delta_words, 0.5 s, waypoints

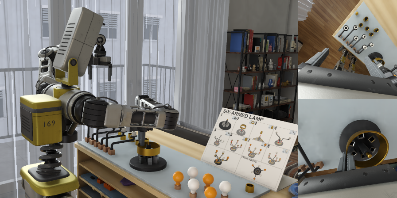R -21 508 1527, 0 100 0, 64 0 -77, 3. L -264 225 1780, 0 100 0, 94 0 -35, 110. Base. Camera 613, 1 18 98, 100 -3 0

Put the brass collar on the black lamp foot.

R down 13 near 2 tipaway 0 close 3 L right 0 B500500500
